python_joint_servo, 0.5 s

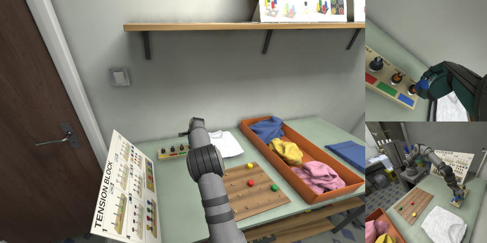R joints -4 48 -23 68 26 33 -11, 665 -92 890, -1 1 -100, 98 -22 -2, 20, tips 12 23 104, 21 55 105, 5 56 105. Torso joints 490. Base. Camera 25 135 1482, 80 -22 -56, -27 -96 0
arm.servo_j([-0.077, 0.834, -0.410, 1.179, 0.457, 0.568, -0.197])
arm.gripper.move(0.020)
arm.move_thumb(0.012, 0.023, 0.104)
arm.move_index(0.021, 0.055, 0.105)
arm.move_middle(0.005, 0.056, 0.105)
torso.move(0.490)
base.move(0.000, 0.000, 0.000)

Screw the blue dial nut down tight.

arm.servo_j([-0.323, 1.218, -0.980, 0.715, 0.337, 1.138, 1.085])
arm.gripper.move(0.005)
arm.move_thumb(0.015, 0.039, 0.099)
arm.move_index(0.019, 0.048, 0.103)
arm.move_middle(0.005, 0.049, 0.103)
